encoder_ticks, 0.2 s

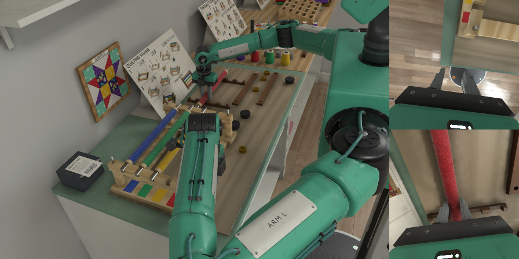R joints 72 51 -83 73 -99 80 -64, 673 -432 851, 0 0 -100, -100 7 0, 26. L joints 86 61 -82 136 91 -94 68, 402 241 1010, 0 0 -100, -11 -99 0, 46. Torso joints 645. Base. Camera 159 780 1677, 35 -71 -61, -92 -37 -10
2872,2633,1102,2883,925,2956,1324,26,3023,2746,1112,3592,3086,978,2819,46,645,0,0,2048

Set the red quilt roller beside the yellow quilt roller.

2871,2634,1101,2886,925,2957,1325,0,3024,2744,1112,3592,3088,977,2821,46,645,0,0,2048
